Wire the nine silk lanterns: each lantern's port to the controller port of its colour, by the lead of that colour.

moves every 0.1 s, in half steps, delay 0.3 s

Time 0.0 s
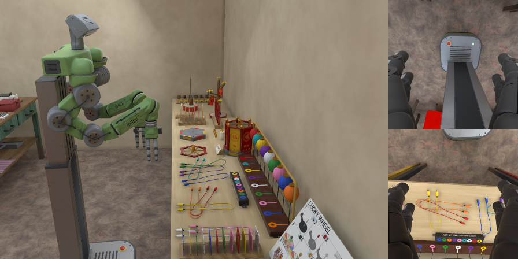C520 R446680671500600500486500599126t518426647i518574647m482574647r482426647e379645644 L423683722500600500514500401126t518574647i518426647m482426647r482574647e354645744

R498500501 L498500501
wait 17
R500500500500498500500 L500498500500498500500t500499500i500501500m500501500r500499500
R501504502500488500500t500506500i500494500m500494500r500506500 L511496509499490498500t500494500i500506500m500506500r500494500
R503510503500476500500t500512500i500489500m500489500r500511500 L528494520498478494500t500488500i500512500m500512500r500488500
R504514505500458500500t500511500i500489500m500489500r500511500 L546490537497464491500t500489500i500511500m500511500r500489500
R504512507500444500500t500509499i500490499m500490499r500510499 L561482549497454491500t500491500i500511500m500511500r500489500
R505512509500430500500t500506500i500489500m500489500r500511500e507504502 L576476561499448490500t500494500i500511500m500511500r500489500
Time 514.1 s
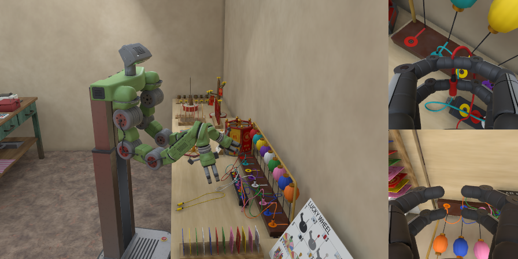C520 R523692617526596487493516599021t518481631i518518630m482519630r482481631e454680654 L570711754577557529549477416000t519505628i518496629m482490628r482511629e453696764

L527534609545504459500
L514544578539506472500
L507550546528506484500
L503546522516504492500
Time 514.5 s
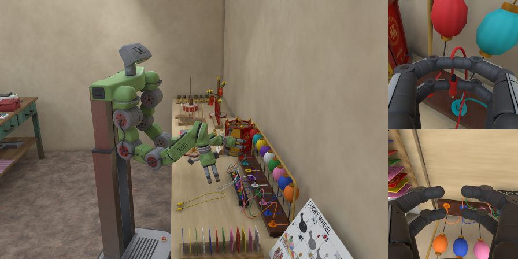C520 R523692617526596487493516599021t518481631i518518630m482519630r482481631e454680654 L582712780588522541545485412000t519505628i518496629m482490628r482511629e451704768

L501540510
L501524504
hold
hold
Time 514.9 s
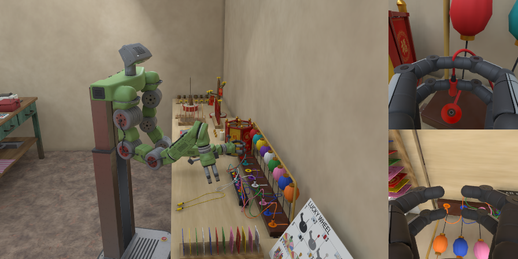C520 R523692617526596487493516599021t518481631i518518630m482519630r482481631e454680654 L585721792592501540540499408000t519505628i518496629m482490628r482511629e450711770

hold
hold
hold
hold
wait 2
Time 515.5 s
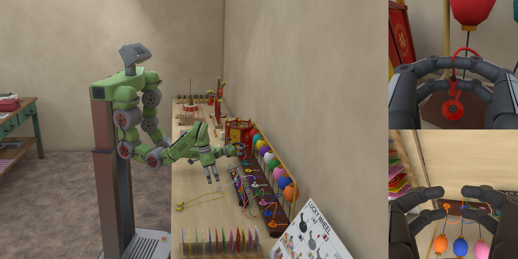C520 R523692617526596487493516599021t518481631i518518630m482519630r482481631e454680654 L585724792592501540540500408000t519505628i518496629m482490628r482511629e451711770

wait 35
L497514499499500498500
L497530499501500496500
L497532499
L498524501
L498516501
L498514501
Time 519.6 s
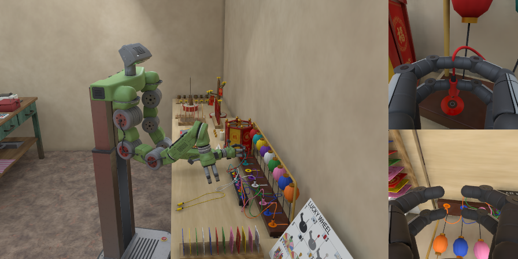C520 R523692617526596487493516599021t518481631i518518630m482519630r482481631e454680654 L585728792592499540540499408000t519505628i518496629m482490628r482511629e452712770

L498512501
L498516501i500531470
L498522501
L498528501
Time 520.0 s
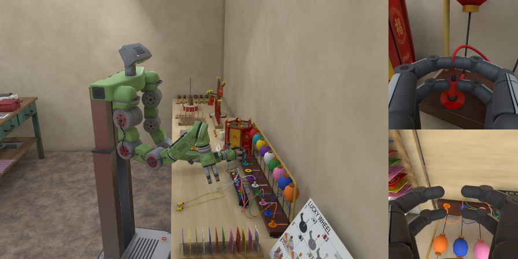C520 R523692617526596487493516599021t518481631i518518630m482519630r482481631e454680654 L585732792592499540540499408000t519505628i518496629m482490628r482511629e453713770

L498526501
Lr500468473
hold
hold
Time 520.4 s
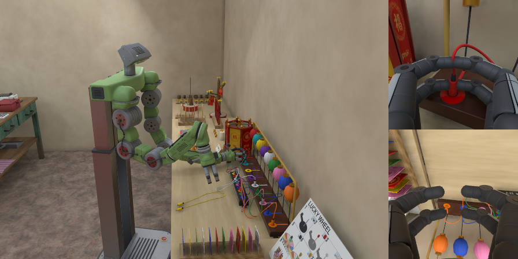C520 R523692616526596487493516599021t518481631i518518630m482519630r482481631e454680654 L585734792592498540540499408000t519505628i518496629m482490628r482511629e454713770

L499512503
L499508503
L499502503
L501498502
hold
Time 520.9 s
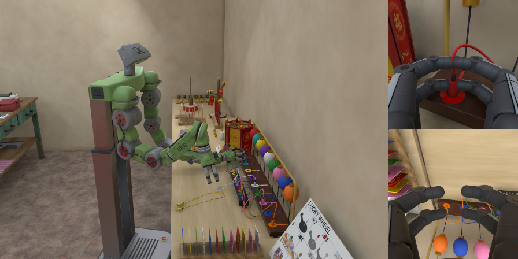C520 R523692616526596487493516599021t518481631i518518630m482519630r482481631e454680654 L585734792592498540540499408000t519505628i518496629m482490628r482511629e454713770

L498498501
L498500501
L500504500500500500500
hold
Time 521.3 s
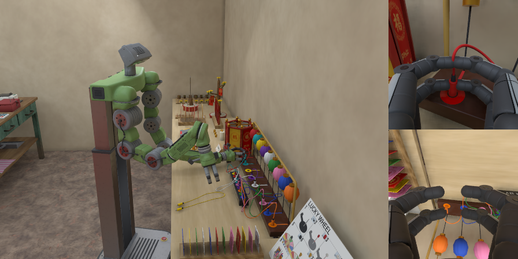C520 R523692617526596487493516599021t518481631i518518630m482519630r482481631e454680654 L585734792592499540540499408000t519505628i518496629m482490628r482511629e453713770

hold
hold
L500500500
hold
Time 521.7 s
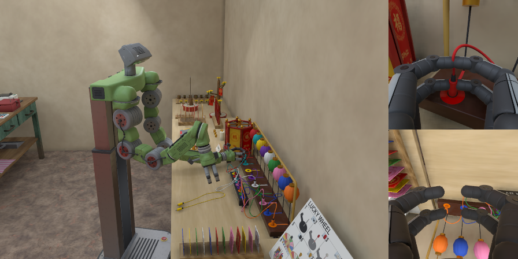C520 R523692617526596487493516599021t518481631i518518630m482519630r482481631e454680654 L585734792592499540540499408000t519505628i518496629m482490628r482511629e453713770

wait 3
Lt499485488i500525478m500527481r500473480
Lt499498497i500507493m500511494r500488493
Lt500511502i500489500m500495501r500504500
Lt500513502i500485501m500492502r500508501
L501500502t500512503i500483502m500492502r500509502
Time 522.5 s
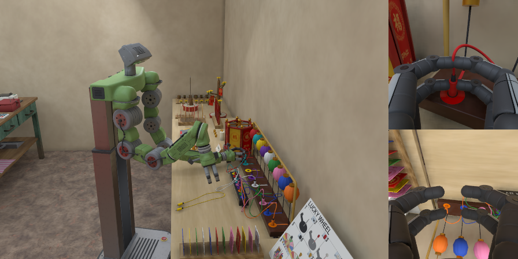C520 R523692617526596487493516599021t518481631i518518630m482519630r482481631e454680654 L585734792592499540540499408000t519505628i518496629m482490628r482511629e453713770

Lt500505501i500486502m500493502r500506502
Li500492501m500498501r500502501
Lt500499500i500500501r500499500
L486498496i500504500m500502500
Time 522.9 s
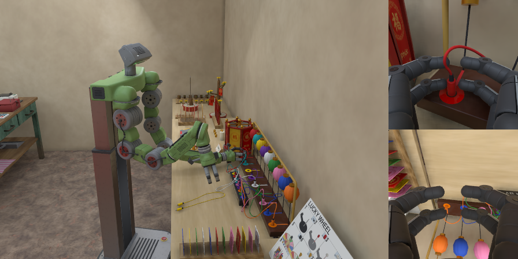C520 R523693617526596487493516599021t518481631i518518630m482519630r482481631e454680654 L585734792592500540540499408017t518518631i518485630m482483630r482517630e453713770

L471498491
L457496485
L449490480
L444482477
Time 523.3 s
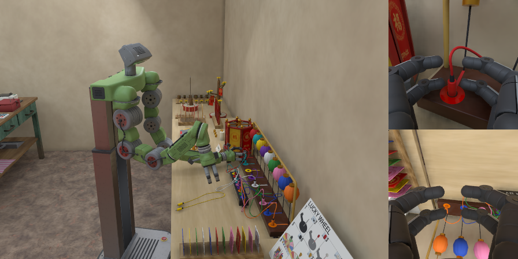C520 R523692617526596487493516599021t518481631i518518630m482519630r482481631e454680654 L584734791592499540540499408023t518519631i518479631m482481631r482519631e452713770

L446470478
L454460482
L464454487
L478466493
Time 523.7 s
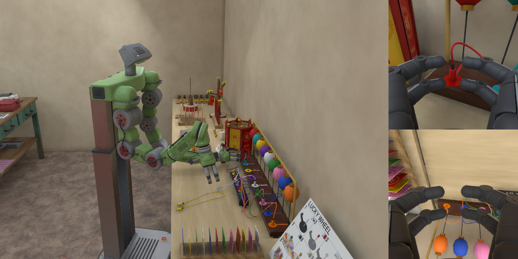C520 R523692617526596487493516599021t518481631i518518630m482519630r482481631e454680654 L574732787592500540540499408021t518518631i518481631m482482631r482518631e442714770

hold
hold
hold
R496514506502506499500 L501486504491498499500
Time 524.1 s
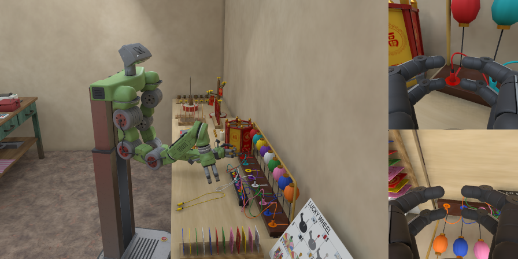C520 R523692617526596487493516599021t518481631i518518630m482519630r482481631e454680654 L566724784592500540540499408021t518518631i518481631m482482631r482518631e433712771

R497530510504514499500e490518508 L503472509480492498500e504496499
R511538507510530499500e501512504 L507468514465486497500e520494497
R530538500516548499500e518506496 L515470518451480498500e532490493
R547540496518562498500e535502490 L521470518438476498500e545486491
